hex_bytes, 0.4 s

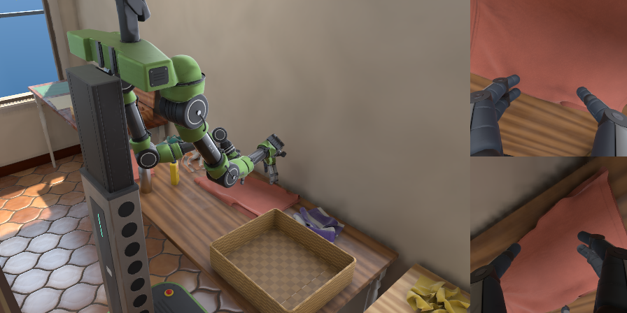R 183 1024 1664, 9 99 8, 28 5 -96, 89, tips 0 -54 146, 12 53 147, -12 53 147. L -3 1024 1628, 2 100 1, 88 -1 -48, 89, tips 0 54 145, 12 -52 147, -12 -52 146. Base. Camera 1920, 0 48 88, 100 -1 0

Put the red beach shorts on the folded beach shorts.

75A69B9F47D978853E4A680080080080080080080080080070994E9F47FB7EAB084AE800800800800800800800800800800800800
